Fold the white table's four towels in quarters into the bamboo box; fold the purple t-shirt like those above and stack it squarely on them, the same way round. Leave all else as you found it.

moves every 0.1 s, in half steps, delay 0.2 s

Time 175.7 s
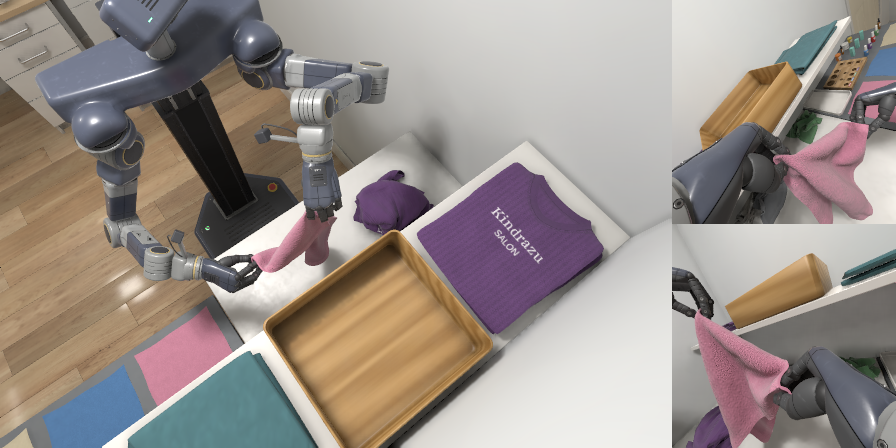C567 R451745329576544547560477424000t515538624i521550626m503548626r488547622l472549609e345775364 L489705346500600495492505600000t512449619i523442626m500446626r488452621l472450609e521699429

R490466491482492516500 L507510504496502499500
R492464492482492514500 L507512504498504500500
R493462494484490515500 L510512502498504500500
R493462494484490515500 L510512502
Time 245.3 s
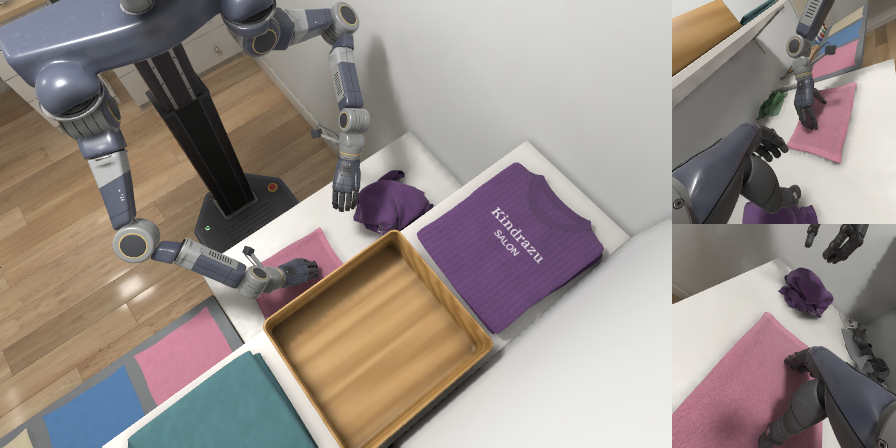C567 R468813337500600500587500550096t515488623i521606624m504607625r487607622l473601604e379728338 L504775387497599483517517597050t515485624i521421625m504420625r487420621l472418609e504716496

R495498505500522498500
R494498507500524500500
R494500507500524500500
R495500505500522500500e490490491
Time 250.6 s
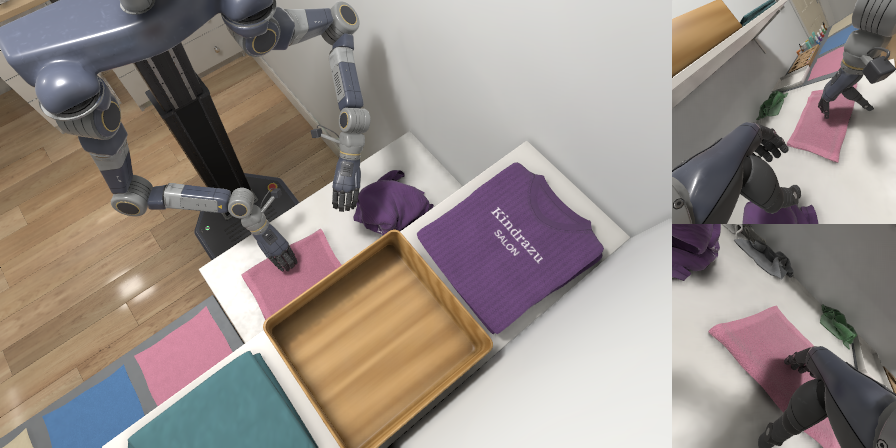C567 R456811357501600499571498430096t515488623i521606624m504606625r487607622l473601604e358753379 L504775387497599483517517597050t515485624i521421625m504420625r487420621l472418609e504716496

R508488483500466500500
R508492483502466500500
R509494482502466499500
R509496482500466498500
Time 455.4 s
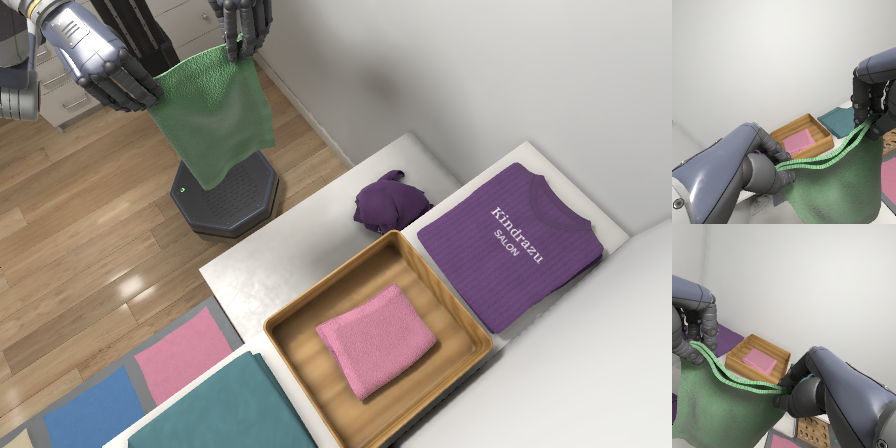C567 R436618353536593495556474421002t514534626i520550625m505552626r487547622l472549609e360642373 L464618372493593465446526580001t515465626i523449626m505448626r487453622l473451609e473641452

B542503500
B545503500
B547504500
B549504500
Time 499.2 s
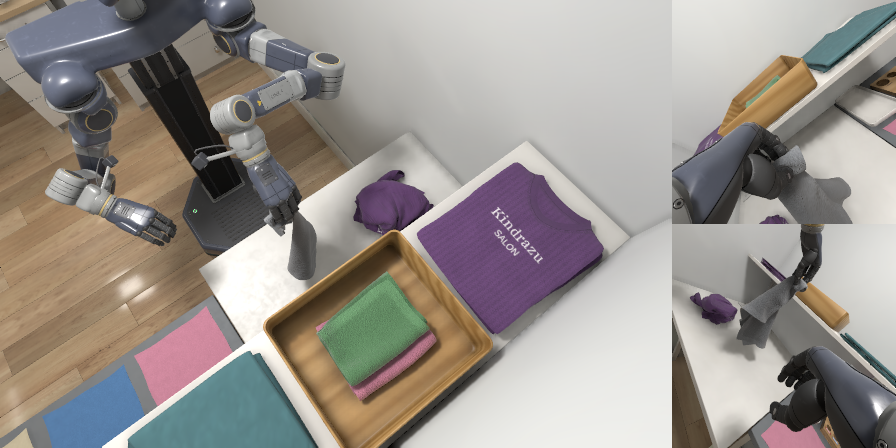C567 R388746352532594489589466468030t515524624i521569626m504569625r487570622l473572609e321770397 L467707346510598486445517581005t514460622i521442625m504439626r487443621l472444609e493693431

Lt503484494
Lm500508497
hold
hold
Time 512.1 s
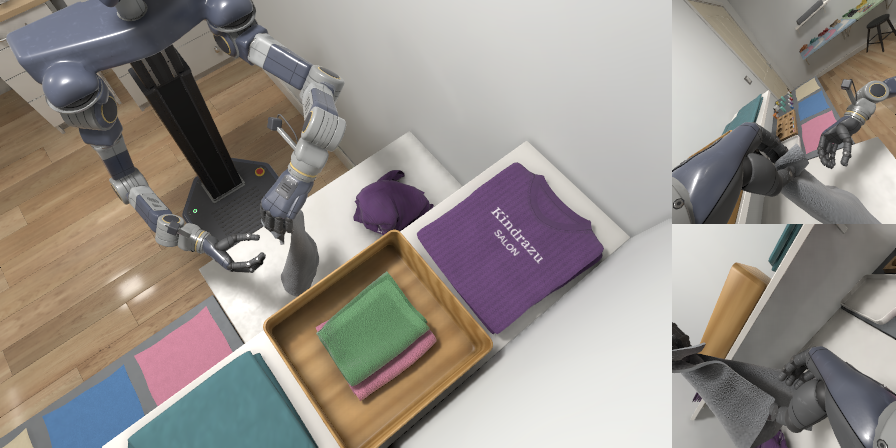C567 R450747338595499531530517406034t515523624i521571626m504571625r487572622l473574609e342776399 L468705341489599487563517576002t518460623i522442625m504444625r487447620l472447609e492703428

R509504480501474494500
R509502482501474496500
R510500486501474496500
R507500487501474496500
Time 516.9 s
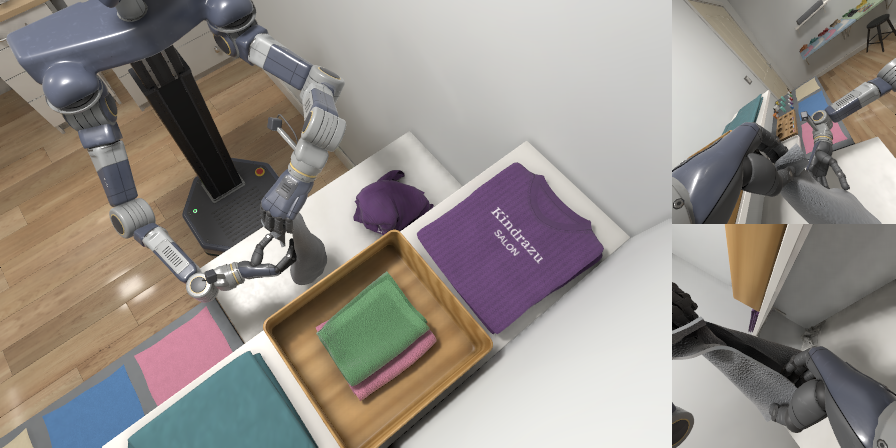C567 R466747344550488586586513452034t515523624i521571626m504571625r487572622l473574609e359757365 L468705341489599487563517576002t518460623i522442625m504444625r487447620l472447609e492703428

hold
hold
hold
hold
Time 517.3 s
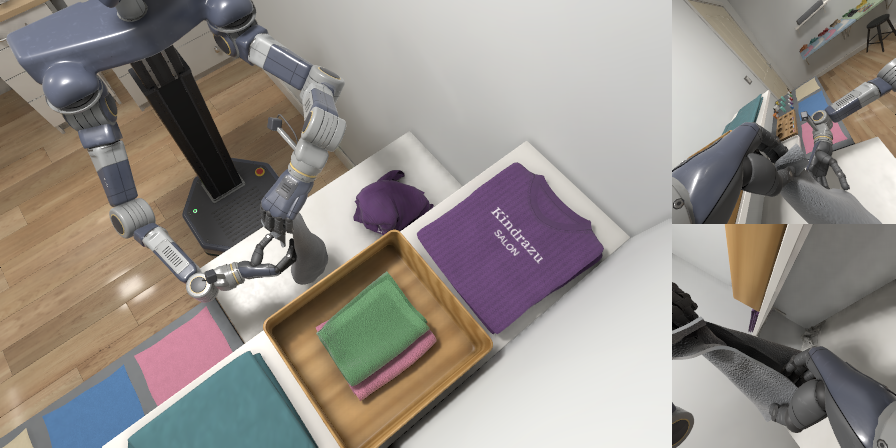C567 R466747344550488586586513452034t515523624i521571626m504571625r487572622l473574609e359757365 L468705341489599487563517576002t518460623i522442625m504444625r487447620l472447609e492703428

hold
hold
hold
hold
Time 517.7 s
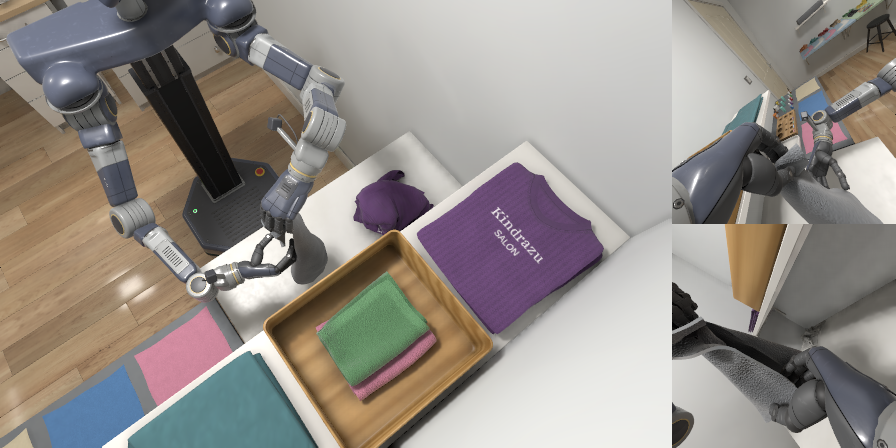C567 R466747344550488586586513452034t515523624i521571626m504571625r487572622l473574609e359757365 L468705341489599487563517576002t518460623i522442625m504444625r487447620l472447609e492703428

hold
Rt500503500i500497500m500497500r500497500l500497500
Rt500505499i500496499m500499500r500494500l500494500
Rt500502500i500498500m500497500r500497500l500497500
R497498503t500506499i500497499m500499500r500495500l500495500
Rt501512497i500493498m500497499
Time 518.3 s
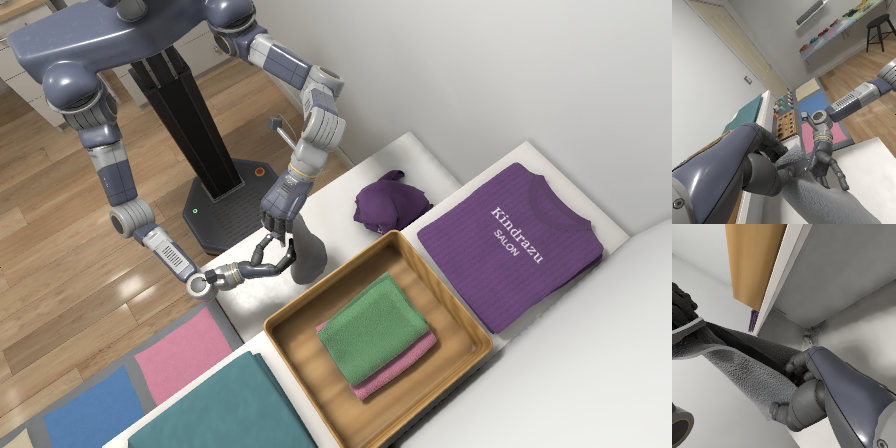C567 R466747344550488586586513452028t515526624i521568625m504570625r487568622l472570609e359757365 L468705341489599487563517576002t518460623i522442625m504444625r487447620l472447609e492703428

Rt500502500i500498500m500499500r500496500
Rt500495501i500503501m500500501r500500499l500501500
Rt499494502i500504501m500501501r500499500l500499500
Rt500506499i500497499m500498499r500499500l500498500
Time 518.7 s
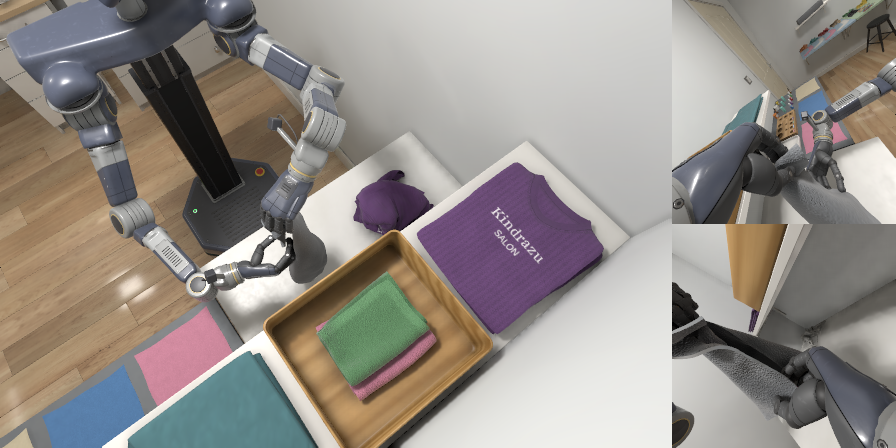C567 R465747344550488586586513452019t515532623i521564624m504567625r487564622l472566609e359757365 L468705341489599487563517576002t518460623i522442625m504444625r487447620l472447609e492703428

Rt500501501i500498501m500496500r500501500l500500499
Rt501506499i500497500m500497500r500498500l500498500
Rt500497501i500500501r500502500l500502500
Rt500499500i500499500r500499500l500499500
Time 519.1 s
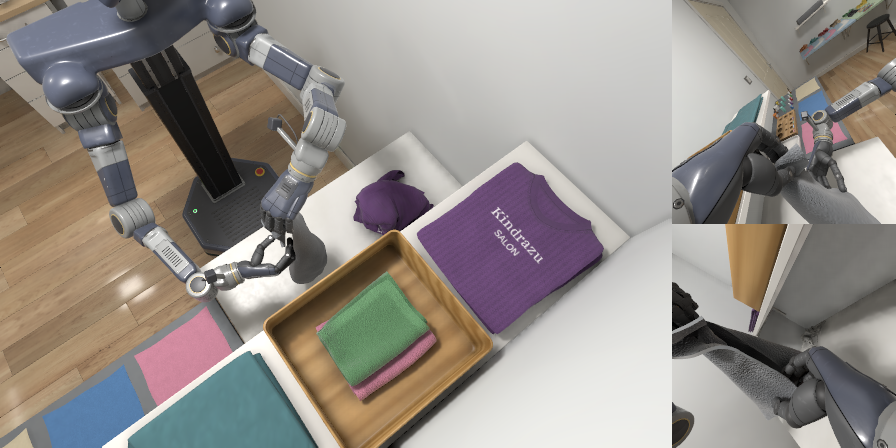C567 R465747344550488586586513452019t515531624i521564625m504565625r487564622l472566609e359757365 L468705341489599487563517576002t518460623i522442625m504444625r487447620l472447609e492703428

Rt500501500i500498500m500499500r500496500l500496500
R497498503t501511497i500494498m500497499l500495500
Rt500502500i500498500m500499500r500496500l500496500
Rt500507498i500495499m500498499r500498500
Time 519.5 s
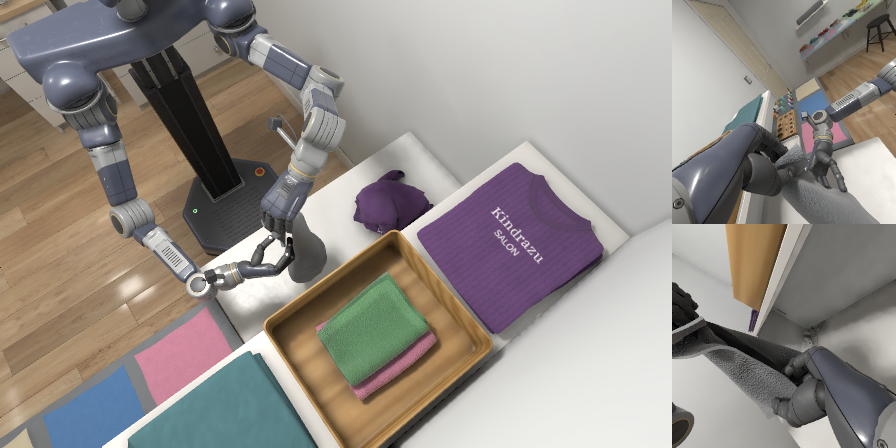C567 R465747344550488586586513452017t515532624i521563625m504564625r487561622l472563609e359757366 L468705341489599487563517576002t518460623i522442625m504444625r487447620l472447609e492703428

Rt501512496i500493498m500496499r500498500l500499500
Rt502516494i499491497m500495498r500498500l500498500
Ri499493498m500496499
Rt501511496m500497500r500498500l500498500
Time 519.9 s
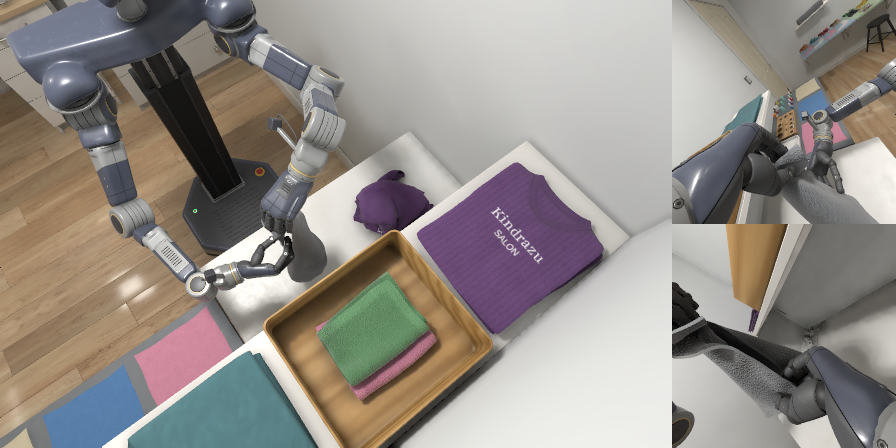C567 R465747344550488586586513452002t516541621i521557624m504560624r487558622l472560609e359757366 L468705341489599487563517576002t518460623i522442625m504444625r487447620l472447609e492703428

R497498503t501511496i500492498
Rt502512495i500491497m500497499r500498500l500498500
Rt502513495i500490497m500497499r500498500l500498500
Rm500497499l500498500
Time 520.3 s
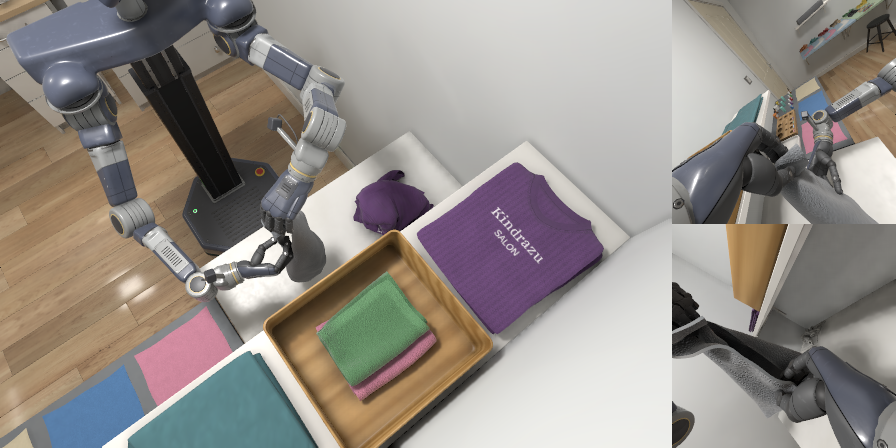C567 R465747344550488586586513452000t516542622i520557625m504558624r487556622l472558609e359757366 L468705341489599487563517576002t518460623i522442625m504444625r487447620l472447609e492703428

hold
Rt501514494i499490496m500496499r500499500l500499500
Ri499489496
Rr500499500l500499500
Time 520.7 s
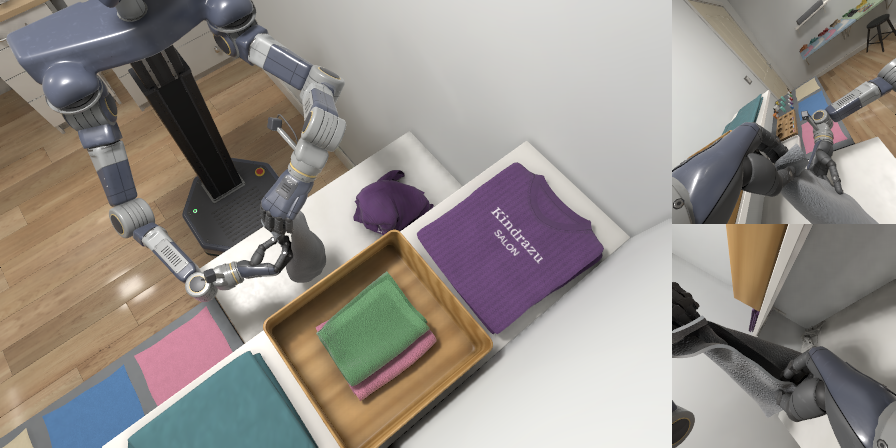C567 R465747344550488586586513452000t516542622i521557625m504557624r487554622l472556609e359757366 L468705341489599487563517576002t518460623i522442625m504444625r487447620l472447609e492703428

Rr500499500
hold
Rt502515494
Rr500499500
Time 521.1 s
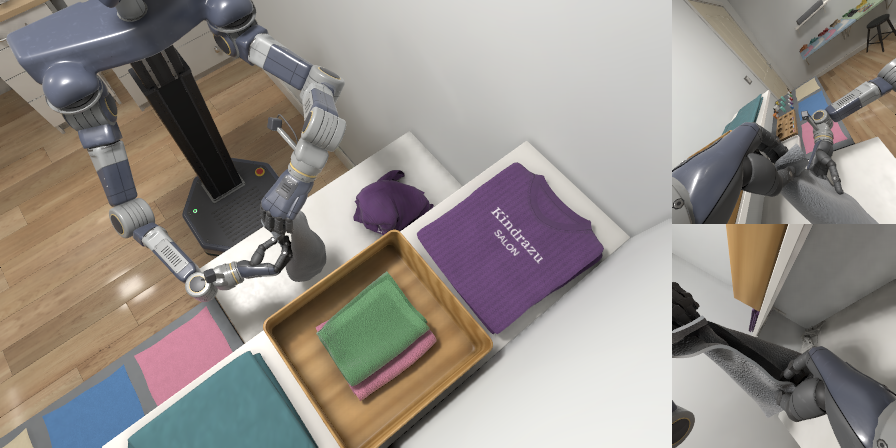C567 R465747344550488586586513452000t516542622i520556625m504556624r487553622l472555609e359757366 L468705341489599487563517576002t518460623i522442625m504444625r487447620l472447609e492703428

Rl500499500
Ri500488496m501496499
hold
hold
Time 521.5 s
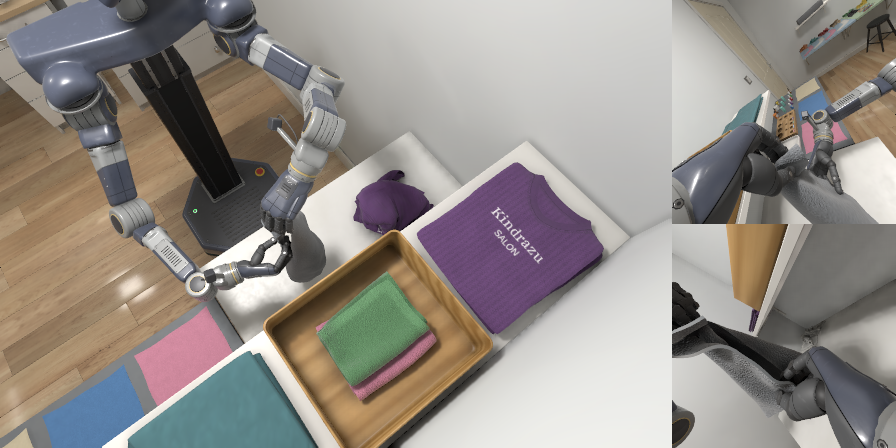C567 R465747344550488586586513452000t516542622i521557625m504556624r487552622l472555609e359757366 L468705341489599487563517576002t518460623i522442625m504444625r487447620l472447609e492703428

Rm500496498r500499500
Rt501516493l500499500
hold
hold
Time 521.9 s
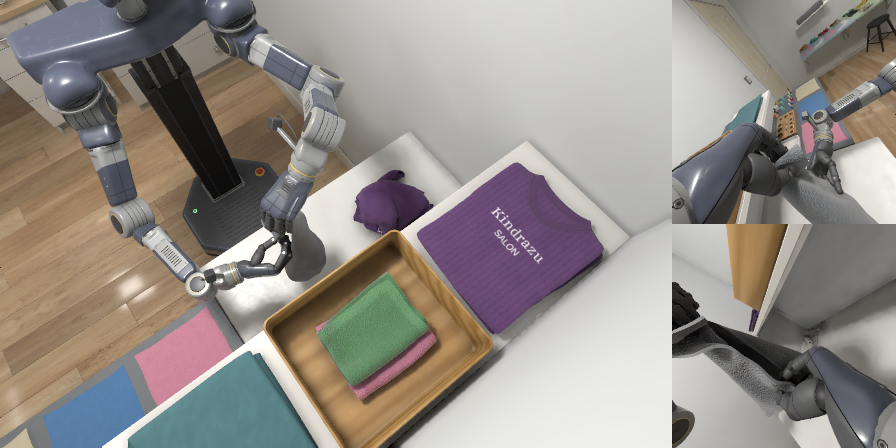C567 R465747344550488586586513452000t516542622i522556625m504556624r487552622l472554609e359757366 L468705341489599487563517576002t518460623i522442625m504444625r487447620l472447609e492703428

Rt501516494
hold
R498498501498500500500
R494496501496500501500t501516493i498487495m500495498 L503500505
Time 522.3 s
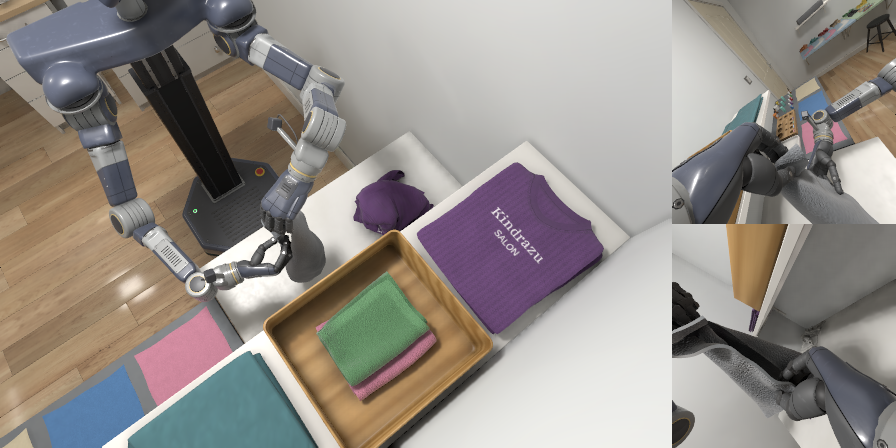C567 R465747344550488586586513452000t516542623i522556626m504556624r487551622l472553609e359757366 L468705341489599487563517576002t518460623i522442625m504444625r487447620l472447609e492703428

R490492498493502502500 L508500510500498500500
R485488494488502507500i499487495 L513502515e513502514
R480486489483502510500 L516504518500496500500
R476482488479502511500 L520504519500494500500
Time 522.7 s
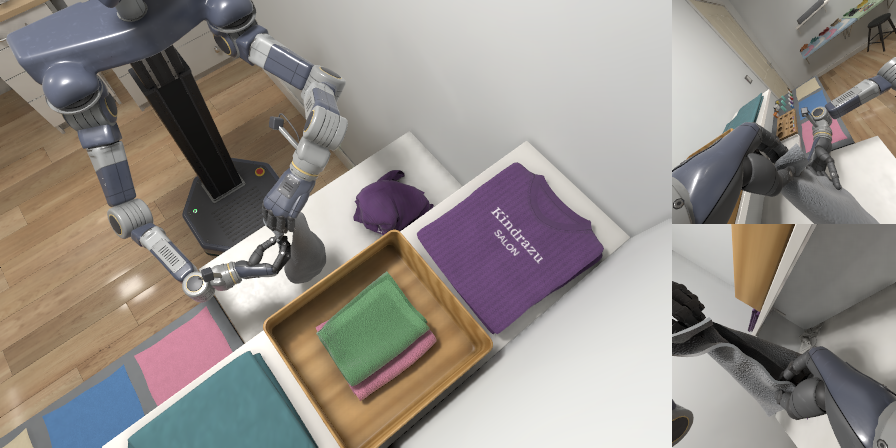C567 R464746343551493586586513450000t516543623i520557626m504556625r487551622l472553609e358757365 L470705342489599487563517576002t518460623i522442625m504444625r487447620l472447609e493703429

R474478488474502512500r500499500 L523506522500494500500
R476476488474502512500 L521508522500494500500
R478474488476502513500 L520508519500494500500
R478474490476504513500e478470474 L516508518500494500500
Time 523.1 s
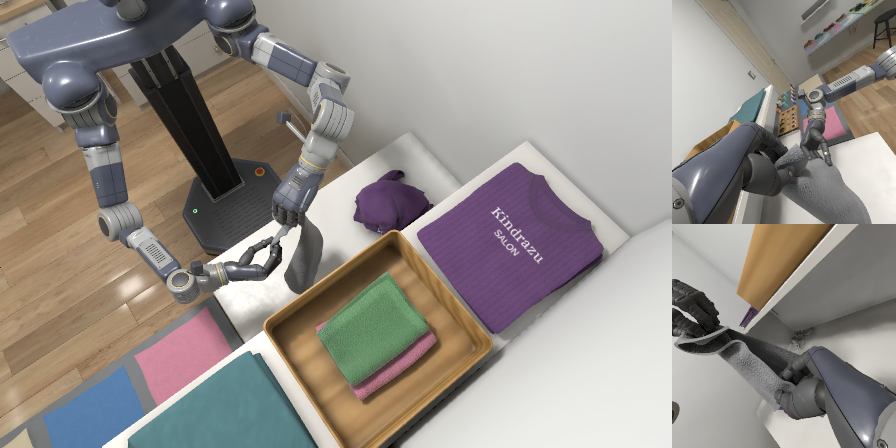C567 R458742340552514584584511446000t516543623i522557626m504556625r487550622l472553609e352753361 L475707346490599486559517579002t518460623i522442625m504444625r487447620l472447609e497706435

R480474491474504512500 L513510515500494500500
R483472492474502512500 L509510513500492500500
R485472494476502513500 L505512512500492502500
R486472497476502513500 L504514509500492502500
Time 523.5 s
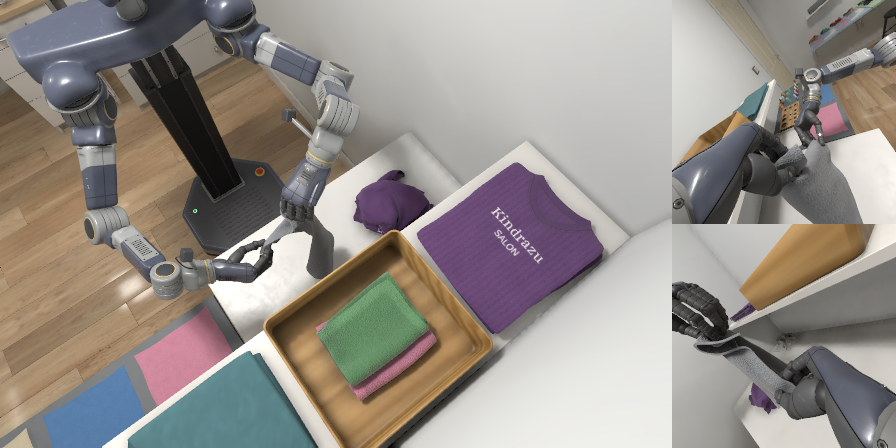C567 R454737337552535578581508442000t516543623i522557626m504556625r487550622l472553609e347746355 L478709349491598486554517582002t518460623i522442625m504444625r487447620l472447609e499709438

R486470497476504513500 L502514509498492500500
R488468499476504513500 L502516509498492500500
R488466499474502512500 L500516508500490500500
R488464499474502512500 L500518508500490500500e506516518
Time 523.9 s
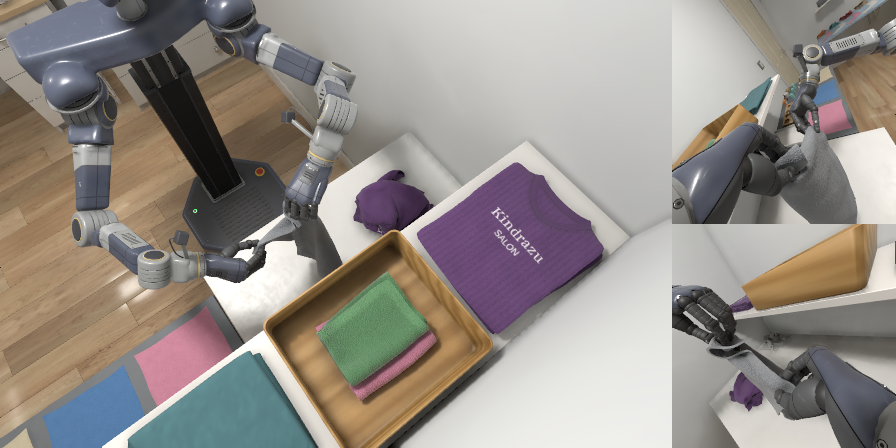C567 R451732335549554569579505439000t516543623i522557626m504556625r487550622l472553609e344739351 L479713351491598484549519585002t518460623i522442625m504444625r487447620l472447609e500713442

R490464500476502513500 L500520508498492500500e506514516
R491464502476502513500e493448480 L500520508498492501500
R491464504476504513500e492448482 L500520508500490502500
R489464502476504513500 L498520508498490500500
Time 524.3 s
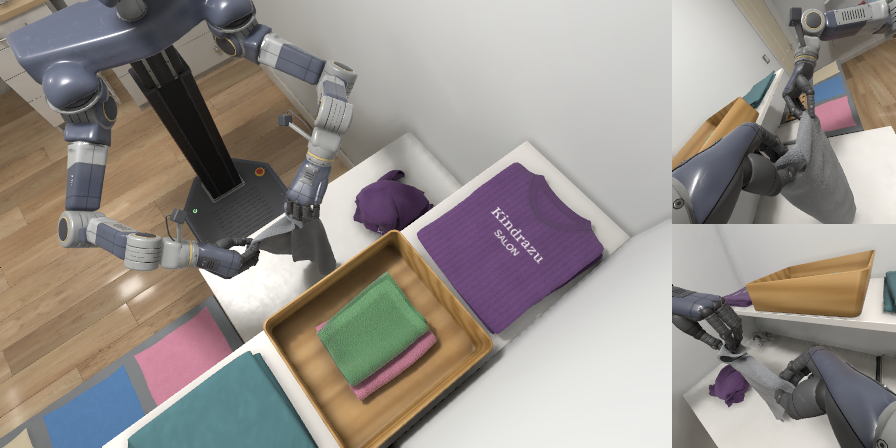C567 R449726334545568558578501437000t516543623i522557626m504556625r487550622l472553609e343732348 L479717352492598483544519588002t518460623i522442625m504443625r487447620l472447609e502716445

R491464502476502515500 L496520507498492500500
R493464504474502512500 L499518506498492500500
R495466505474502512500 L499518506500492502500
R495466503476504513500 L499516506500492502500
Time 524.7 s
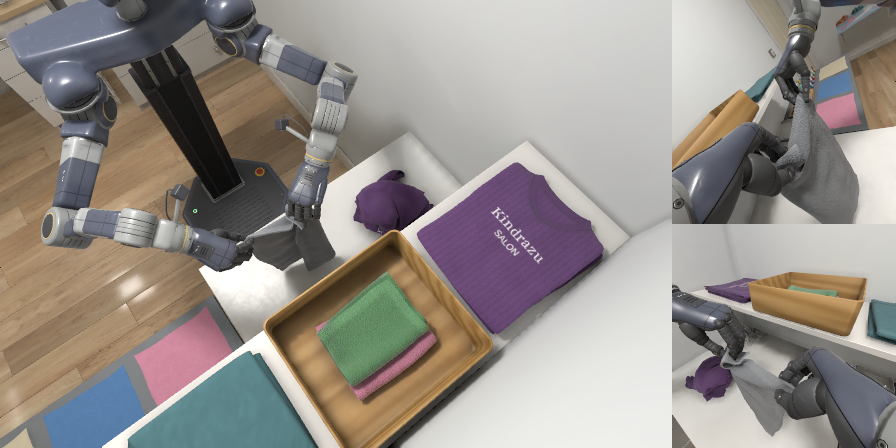C567 R447719334539582542577497436000t516543623i522557626m504556625r487550622l472553609e342721344 L479722353492598481537521590002t518460623i522442625m504443625r487447620l472447609e502720448

R495464505476504513500 L497516505498492500500
R495464505474502512500 L495516503499492498500t500482493
R495464505474502512500 L494516501500492500500
R493464502476504513500 L492516500500492500500
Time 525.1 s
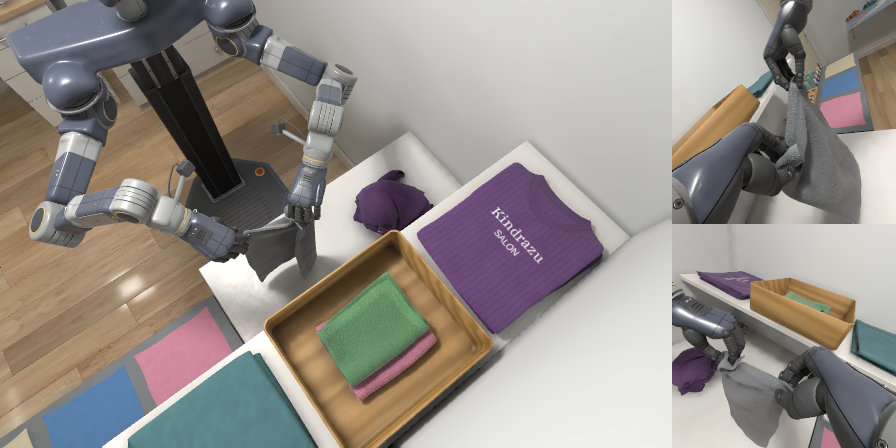C567 R447711334530593522576491435000t516544622i522557626m504555624r487550622l472553609e344708342 L478725353493597479531523592002t518459623i522441625m504443625r487447620l472447609e502725450

R495464503476504513500e510444500 L488518497500494498500i498514496m500506498
R495464503474504512500 L489518495500494498500
R495464503474504512500l500499500 L486518497498494500500
R495466505479502511500 L488516497500494498500t500483493i499516495m500507497l500501500
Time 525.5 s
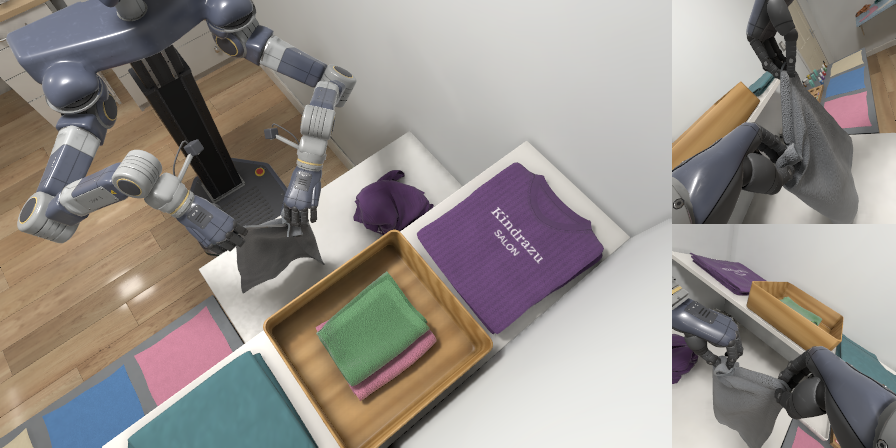C567 R446705334521598504575486435000t517544622i522557626m504555624r487550622l472553609e346696342 L475728351493597477526524594001t518458623i521439626m504444626r487447620l472447609e501727450

R495470503484502508500 L490514498500494498500i500517494
R496478501488502505500 L492512498
R496484501491502504500 L496512499502498499500t497486494
Lt496492497i499513496m501504498r500498501l500498500
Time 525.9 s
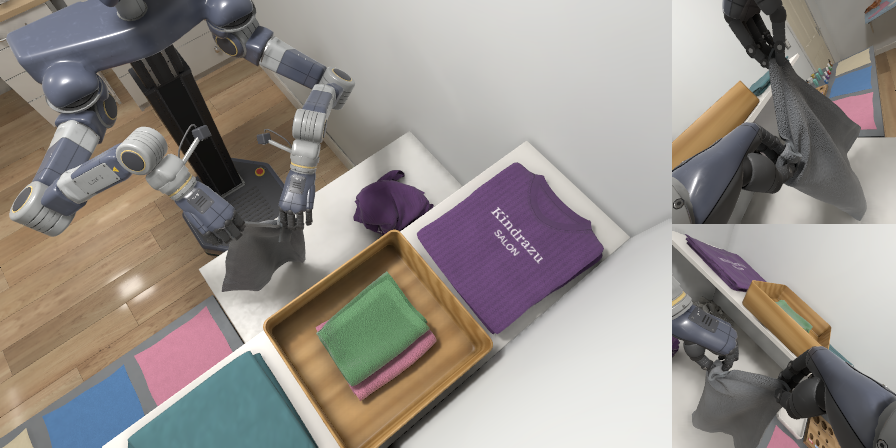C567 R445700334514599491575483436000t517544622i522557626m504555624r487550622l472552609e349689343 L472730350493597475522526594000t521456623i522438627m503444626r487447620l472448609e500729450

Lt494502500i499507498m501500499r500496501l500494500
Lt493508502i499504499m500498500r500495501l500494500
L501504504500500498500t493508502m500497500l500494500
Lt494507501i500504499
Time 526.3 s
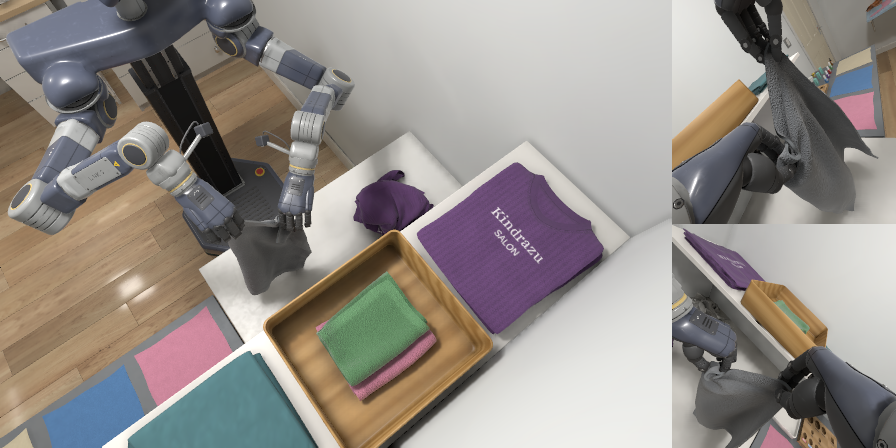C567 R445699334513598488575482436000t517544622i522557626m504555624r487550622l472552609e349688343 L472731350494597476522525594003t519459624i521440626m504444625r487443621l472443609e500729450

Lt496508500i500499499m500496500r500496500l500495500
Li500497499
Lt501502500
Lt502499500
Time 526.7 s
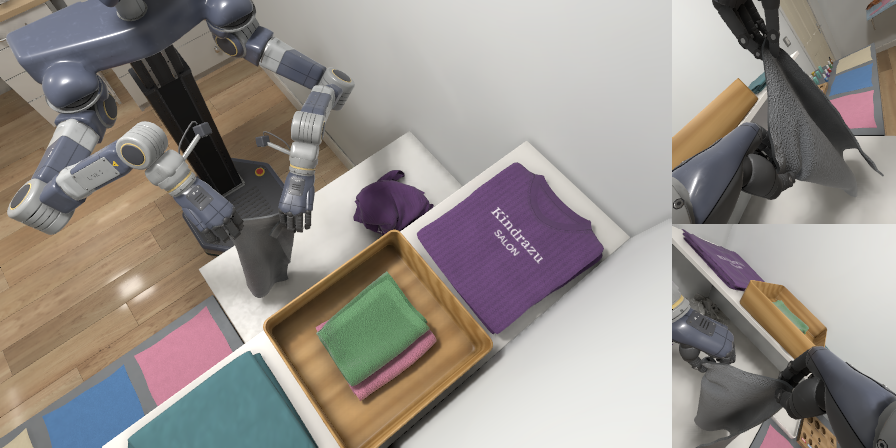C567 R445699334513598488575482436000t517544622i522557626m504555624r487550622l472552609e349688343 L472731350494597476522524594014t513469625i521441625m504440626r487439621l472437609e500729450

Lt502501500i500496501m500496500r500496500l500496500
hold
Li500497500
hold
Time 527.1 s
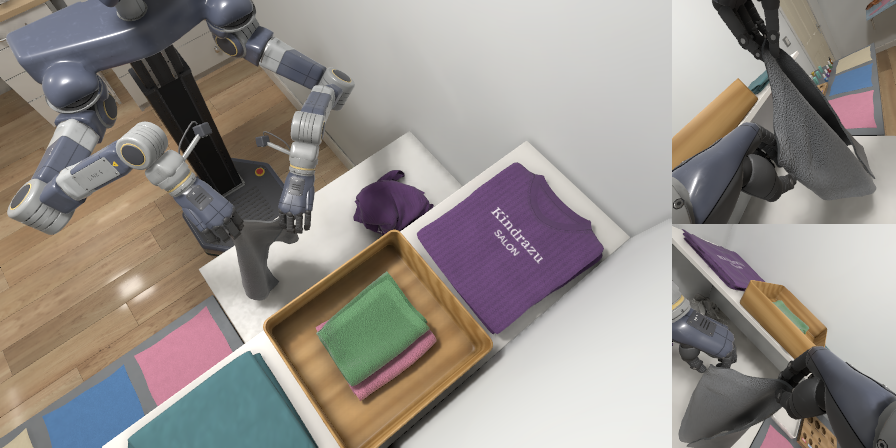C567 R445699334513598488575482436000t517544622i522557626m504555624r487550622l472552609e349688343 L472731350494597476522524594019t515470625i521436626m504436626r487435621l472434609e500729450

hold
hold
R500498502 Lt500504500i500496500m500497500r500497500l500497500
hold
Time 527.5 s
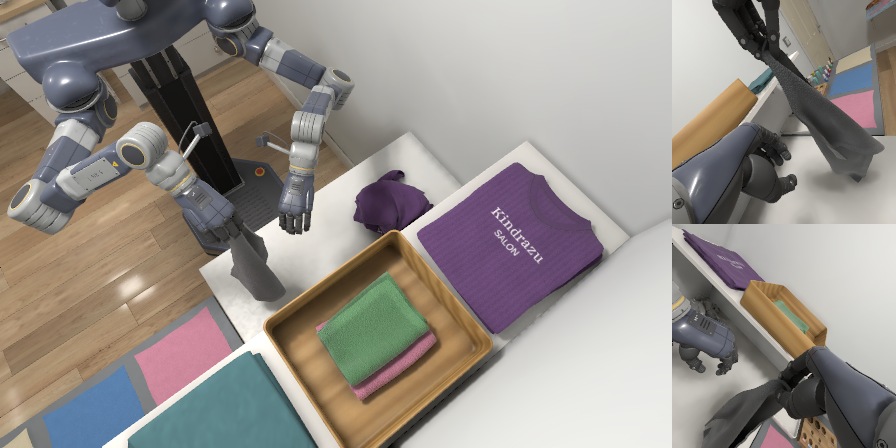C567 R445699334513598489575482436000t517544622i522557626m504555624r487550622l472552609e349688343 L472731350494597476522524594020t515471625i521435625m504435626r487434621l472433609e500729450

hold
hold
Lt500504500i500497500m500496500r500496500l500496500
Li500497500
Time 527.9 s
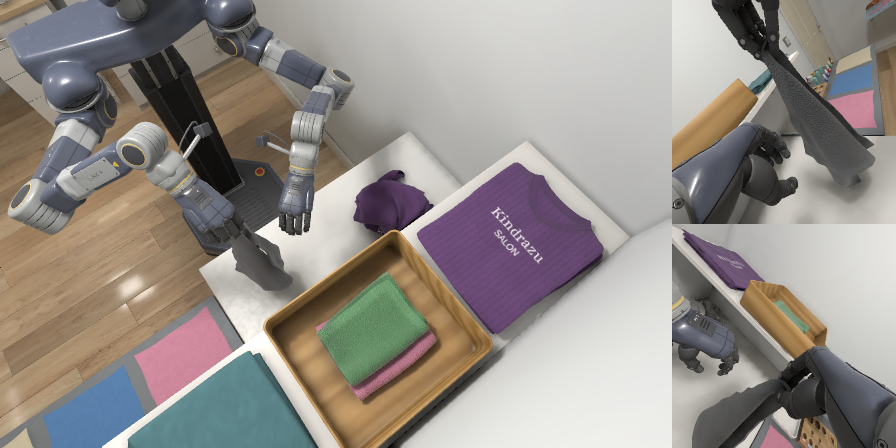C567 R445699334513598489575482436000t517544622i522557626m504555624r487550622l472552609e349688343 L472731350494597476522524594027t515474625i521432625m504432626r487431621l472430609e500729450

hold
hold
Lt500504500i500496500m500496500r500496500l500496500
hold
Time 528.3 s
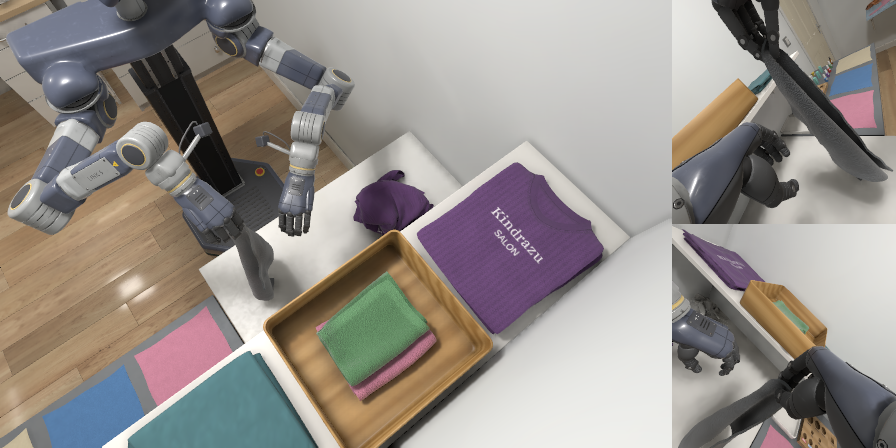C567 R445699334513598489575482436000t517544622i522557626m504555624r487550622l472552609e349688343 L472731350494597476522524594034t515478625i521429625m504429626r487428622l472426609e500729450

hold
hold
L500496502
L503490505
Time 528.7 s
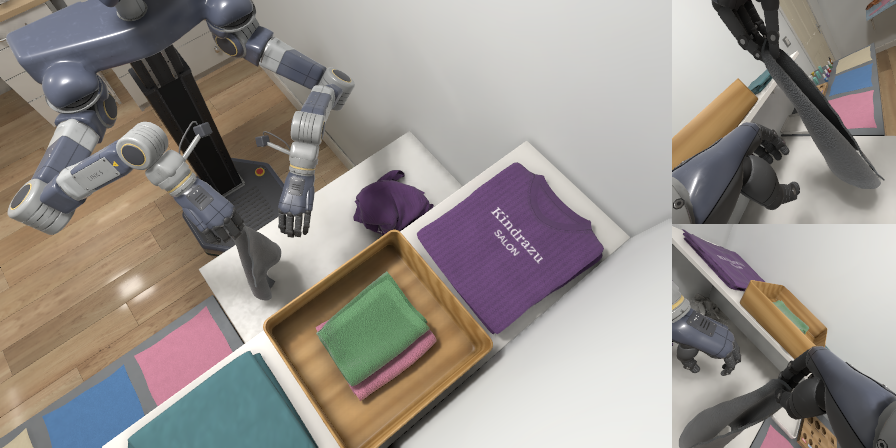C567 R445699334513598489575482436000t517544622i522557626m504555624r487550622l472552609e349688343 L472731350494597476522524594041t515481625i521425625m504425626r487424622l472423609e500729450

L508482510t500501500i500499500m500499500r500499500l500499500e507484504
L514468518
L519462523501500502500r501500500
L526474529502498507500
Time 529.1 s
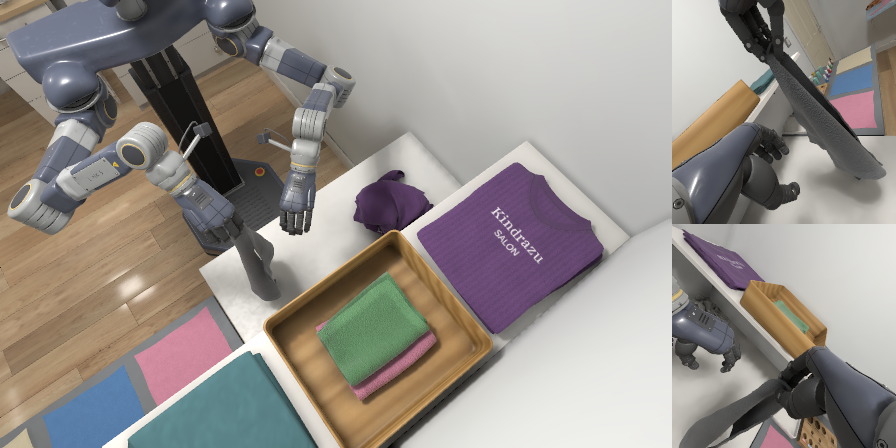C567 R445699334513598489575482436000t517544622i522557626m504555624r487550622l472552609e349688343 L474727352494597476522524594043t515482625i521424625m504424626r487423622l472422609e502726451

L533488535505496514500t500498500m500501500r500502500l500502500
L536498540508496518500t501492499i500503500m500503499
L538502540509496523500t500497500i500504500m500504500r500503500l500503500
L539506543509496523500t500494499m500502500
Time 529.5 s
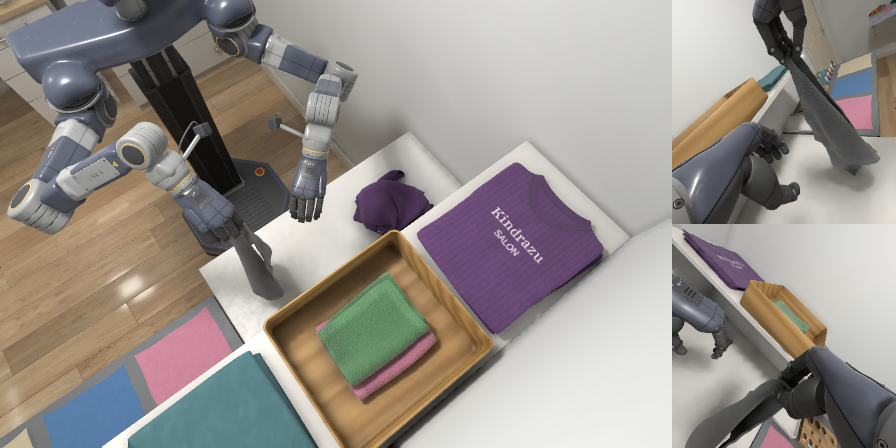C567 R445699334514598489575482436000t517544622i522557626m504555624r487550622l472552609e349688343 L480724358487597479519523595042t515481625i521424625m504424626r488424622l472423609e503726454

L540510545509496523500t500501500i500501500r500501500e505512532
L537512544509496521500t500497500i500502500m500501500r500502500l500502500
L530512538506496516500t500501500i500501500r500501500
L519510525504498509500t500496500i500502500m500502500r500502500
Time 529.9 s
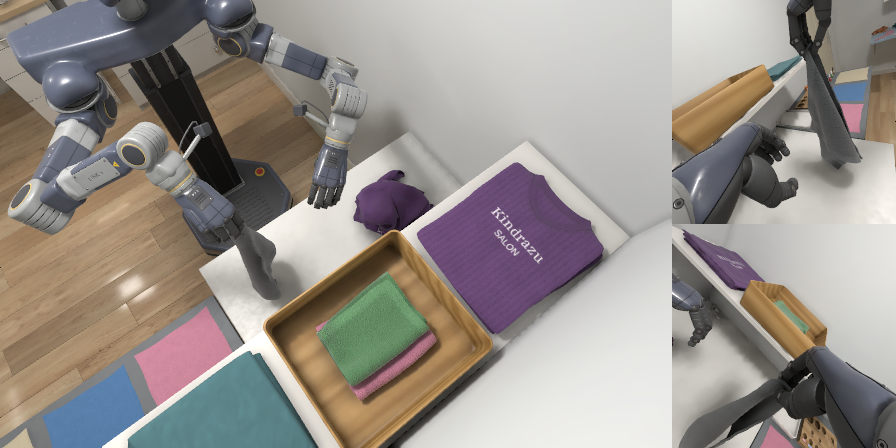C567 R445699334513598489575482436000t517544622i522557626m504555624r487550622l472552609e349688343 L488726368471594484512520597034t515476624i521428625m504427625r488427622l472425609e503729461

L509506515503500505500t500501500
L502502507503500503500
hold
hold
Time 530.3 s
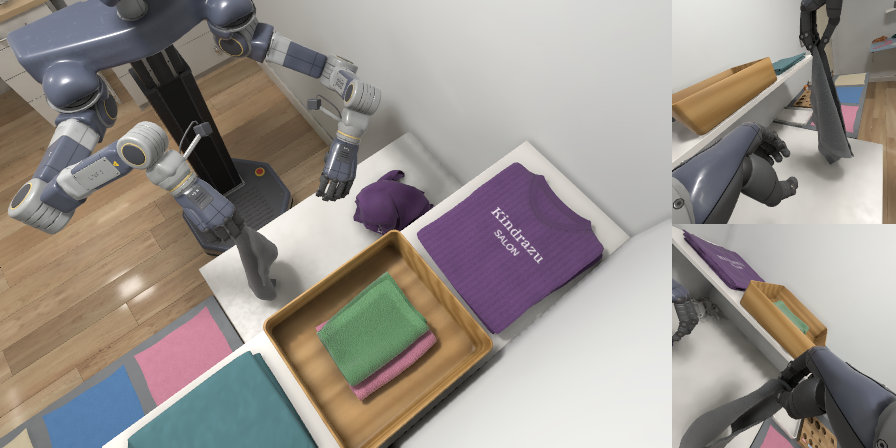C567 R445699334513598488575482436000t517544622i522557626m504555624r487550622l472552609e349688343 L492728373464593487509518598031t515475624i521430625m504429625r488429621l472426609e503732465

hold
hold
hold
hold
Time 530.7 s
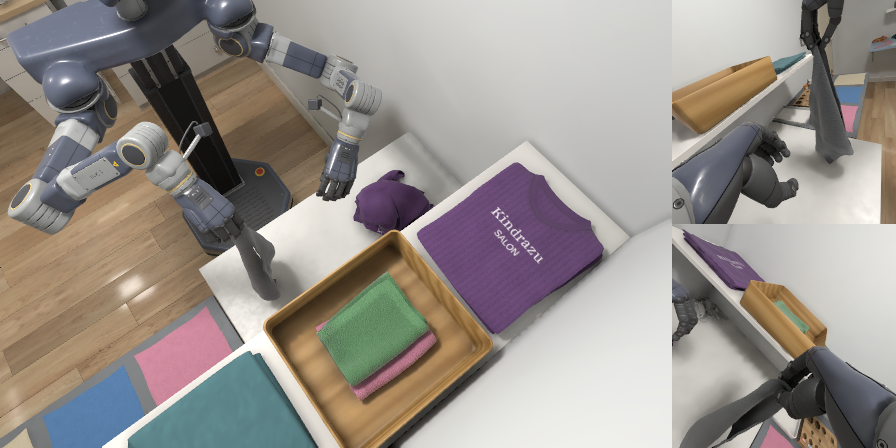C567 R445699334513598488575482436000t517544622i522557626m504555624r487550622l472552609e349688343 L492728372464592487509517598032t515477624i521430625m504429625r488429621l472426609e503732465

hold
hold
hold
hold
